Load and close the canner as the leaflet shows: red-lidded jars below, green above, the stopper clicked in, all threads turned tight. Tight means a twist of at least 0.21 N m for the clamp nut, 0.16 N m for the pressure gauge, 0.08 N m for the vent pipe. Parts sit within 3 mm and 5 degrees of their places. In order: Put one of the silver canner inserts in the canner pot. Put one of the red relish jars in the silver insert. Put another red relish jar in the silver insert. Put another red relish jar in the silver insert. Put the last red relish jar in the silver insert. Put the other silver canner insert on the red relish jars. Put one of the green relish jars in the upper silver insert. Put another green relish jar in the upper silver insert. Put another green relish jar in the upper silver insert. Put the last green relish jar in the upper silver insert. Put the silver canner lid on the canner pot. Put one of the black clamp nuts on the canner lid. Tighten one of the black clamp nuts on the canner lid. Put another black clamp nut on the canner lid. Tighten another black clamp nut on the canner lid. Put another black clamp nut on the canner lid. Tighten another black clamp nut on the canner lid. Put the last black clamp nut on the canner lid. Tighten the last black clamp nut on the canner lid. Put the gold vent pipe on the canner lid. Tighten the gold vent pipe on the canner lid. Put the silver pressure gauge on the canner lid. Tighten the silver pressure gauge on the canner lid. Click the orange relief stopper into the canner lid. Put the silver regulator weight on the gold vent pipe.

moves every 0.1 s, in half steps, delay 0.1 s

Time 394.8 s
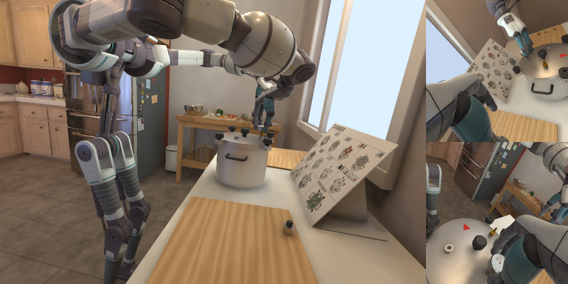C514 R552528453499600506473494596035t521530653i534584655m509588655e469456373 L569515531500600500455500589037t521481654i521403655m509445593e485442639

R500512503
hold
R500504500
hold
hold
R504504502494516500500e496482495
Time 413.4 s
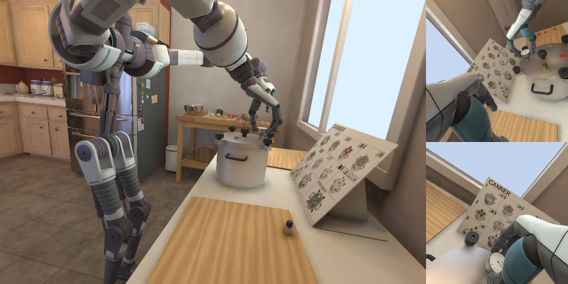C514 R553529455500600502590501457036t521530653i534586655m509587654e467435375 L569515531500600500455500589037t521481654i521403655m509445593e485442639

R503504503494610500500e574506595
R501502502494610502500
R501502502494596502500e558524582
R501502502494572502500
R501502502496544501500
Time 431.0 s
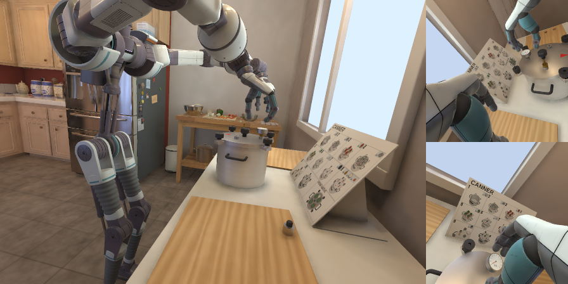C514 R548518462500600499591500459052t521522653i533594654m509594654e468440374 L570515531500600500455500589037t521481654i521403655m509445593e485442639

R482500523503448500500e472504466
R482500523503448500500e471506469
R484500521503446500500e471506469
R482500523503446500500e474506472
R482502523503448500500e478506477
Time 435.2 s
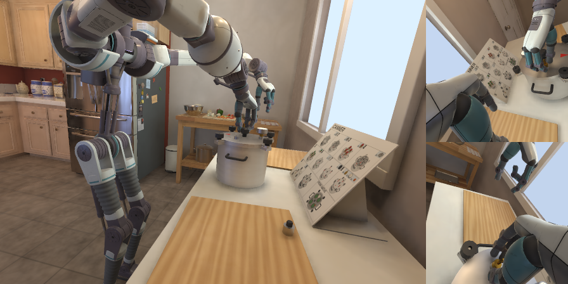C514 R538534477500600499576500566022t521537654i534579655m509579655e461449365 L570515531500600500455500589037t521481654i521403655m509445593e485442639

hold
Rt500503500i500498500m500498500
Rt500506500i500495500m500495500
Rt500506500i500494500m500495500
Rt500506500i500494500m500495500
Rt500500499i500494500m500495500
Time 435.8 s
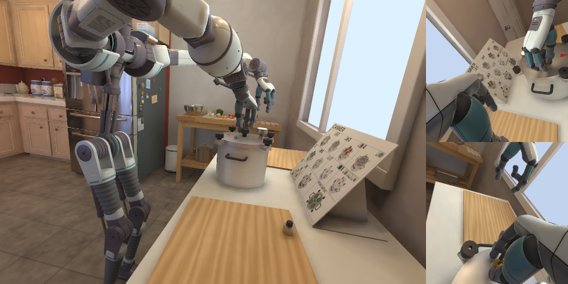C514 R538534477500600499576500566011t522542654i534573655m509574655e461449365 L569515531500600500455500589037t521481654i521403655m509445593e485442639

Ri500494500m500499500
Ri500494499
Rt500502500i500499500m500498499
Rt501509498i499498499m500495498
Rt501514496i499496498m499493497
Rt501514496i499494498m499493497
Ri499494498m499492497
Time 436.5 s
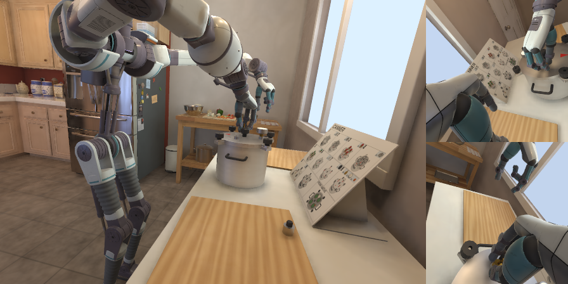C514 R538534477500600499576500566006t522543653i534568655m509573654e461449365 L569515531500600500455500589037t521481654i521403655m509445593e485442639

hold
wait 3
R500500497500514500500
R500502497500532500500
R500502497500544500500
R500502497500552500500e513510513
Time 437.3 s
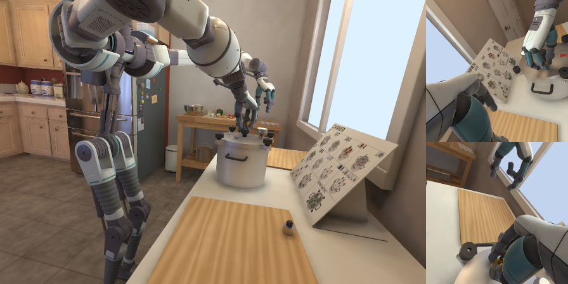C514 R538534477500600500585500553006t521544653i534567654m509573655e461451365 L569515531500600500455500589037t521481654i521403655m509445593e485442639

R502500499499552498500
R502500499497546500500t504512496
R502500499497528500500m500491496
Rt506514496i498496498m500490496
Rt506516495i498495498m499489495
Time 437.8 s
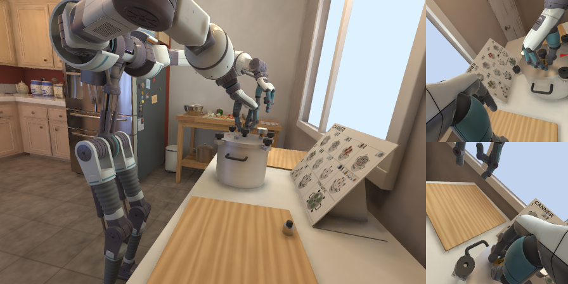C514 R538534478500600500598500519005t519544652i534565654m509573655e465453368 L569515531500600500455500589037t521481654i521403655m509445593e485442639

Rt506517495m499488495
R502500496500502500500t507520493i498493497m499487494
R502500496500510500500t507522492i498492496m499485493
R502500496500518500500t507524492i498491497m499484493
R502500496498524501500
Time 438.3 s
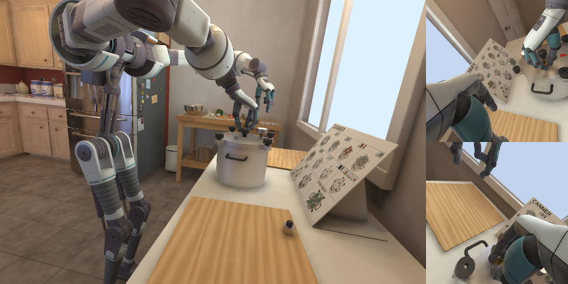C514 R538534478500600500599500514003t519545652i534565653m508573655e466454369 L569515531500600500455500589037t521481654i521403655m509445593e485442639

R502500496498526501500i497492497e515496518
R502500496498526501500
R502500496497524500500
R503500495499514498500t509523491m499482491
R502500493500506500500
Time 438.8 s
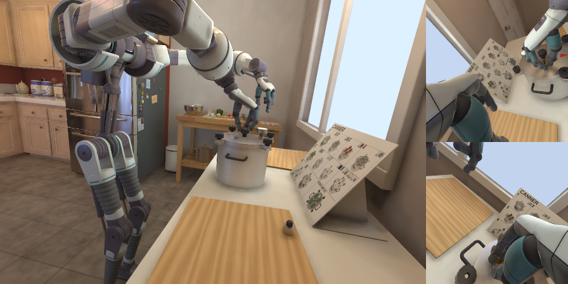C514 R538534478500600500600500493002t517546652i533563653m508574656e469454373 L569515532500600500455500589037t521481654i521403655m509445593e485442639

hold
Rt511523491
Rt509518494i498495498m500487494
R502498493t503506498i499498499m500495498
Rt500499500i500501500m500501500
R502498493
R502496493i500501500
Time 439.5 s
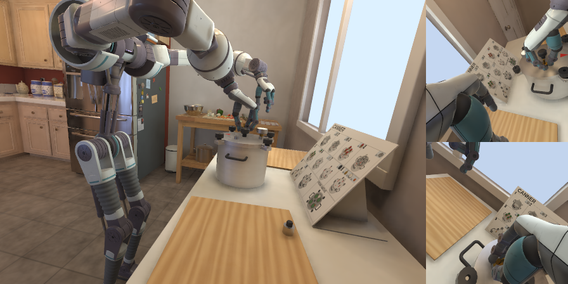C514 R538534478500600500600500492006t517543652i534565654m508576656e469454374 L569515531500600500455500589037t521481654i521403655m509445593e485442639

Rt501500500i500501500m500501500
R500496494t500498500i499502500m500503500
R500482494t502494500i500510500m500506500
R499466496t503489500i500514499m501508499
R499448496t503488500i499518499m501509499e493466495
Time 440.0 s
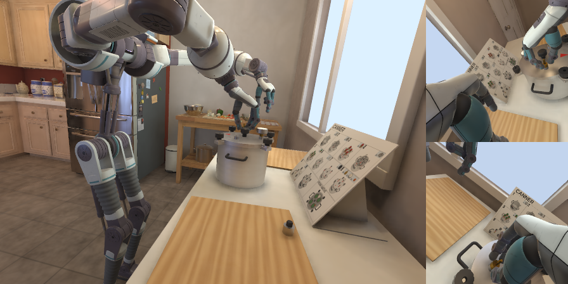C514 R538530477500600500600500491020t519537653i534575654m508581655e469452373 L570515531500600500455500589037t521481654i521403655m509445593e485442639

R498438491t502490500i500514500m501509499e489458491
R498444463500496500500i500507501m500505500e467468467
R493464430m500501500e442484444
R491486406501496502500t501499501e427496431
R491502396501494502500e419504432
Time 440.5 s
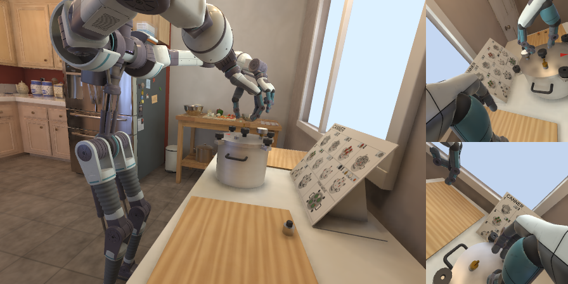C514 R537518464501600500600499494040t521527653i534588654m509588654e457446362 L570515532500600500455500589037t521481654i521403655m509445593e485442639

R489516394501494502500e418514433
R492516397500494500500e417514439
R492520400500494500500e418516446
R493524401500496500500e420518452
R492530400500496500500e423520458
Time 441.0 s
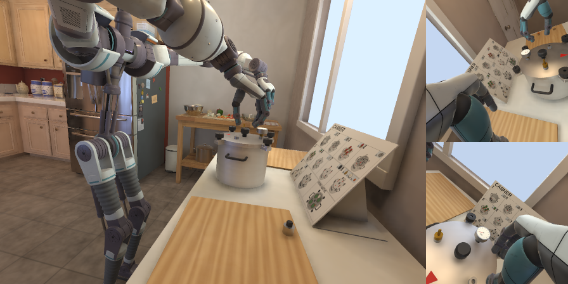C514 R535523436500600500600500499040t521527654i534588654m509588654e435450346 L570515531500600500455500589037t521481654i521403655m509445593e485442639

R492534400501496502500e424520462
R493530399500496500500e426516468
R492532400500496500500e430514473
R491536403500494500500e435516476
R493534401e438514479
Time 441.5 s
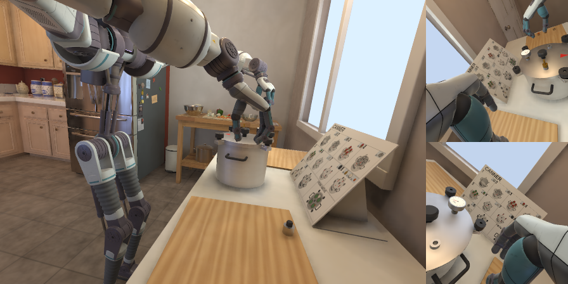C514 R532532408500600500600500504040t521527654i534588654m509588654e415454338 L569515531500600500455500589037t521481654i521403655m509445593e485442639

R493532401502496499500e441512482
R493530401502496499500
R492532400500496500500
R492532400500494500500
R493534401500494500500
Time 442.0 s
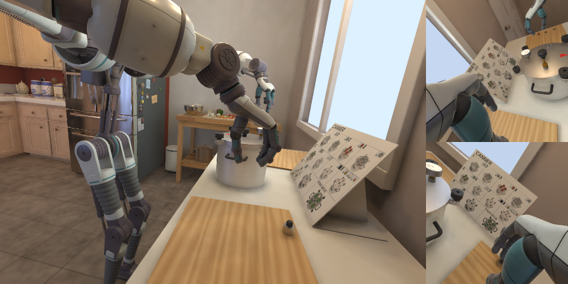C514 R530541381500600500600500509040t521527654i534588654m509588654e401458334 L569515531500600500455500589037t521481654i521403655m509445593e485442639

R492534400500496500500e469504494
R493532401500496500500e476502496
R493532401500496500500e479506497
R491534403500496500500e486510499
R492534400500496500500e489512499
